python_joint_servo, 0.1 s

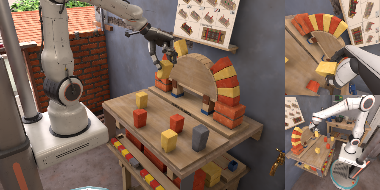R joints -15 -2 116 -63 56 19, 578 0 305, -8 -51 -86, 100 -4 -7, 50, tips 21 30 176, 34 101 178, 9 101 178, -14 61 79, -31 59 72. Torso joints 538. Base. Camera -155 -823 709, 52 72 -46, 81 -58 -1
arm.servo_j([-0.270, -0.027, 2.023, -1.101, 0.976, 0.336])
arm.gripper.move(0.050)
arm.move_thumb(0.021, 0.030, 0.176)
arm.move_index(0.034, 0.101, 0.178)
arm.move_middle(0.009, 0.101, 0.178)
arm.move_ring(-0.014, 0.061, 0.079)
arm.move_little(-0.031, 0.059, 0.072)
torso.move(0.538)
base.move(0.000, 0.000, 0.000)

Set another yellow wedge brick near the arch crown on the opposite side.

arm.servo_j([-0.169, 0.004, 1.908, -0.987, 0.934, 0.192])
arm.gripper.move(0.035)
arm.move_thumb(0.023, 0.063, 0.168)
arm.move_index(0.032, 0.084, 0.174)
arm.move_middle(0.009, 0.087, 0.173)
arm.move_ring(-0.014, 0.062, 0.079)
arm.move_little(-0.030, 0.059, 0.073)
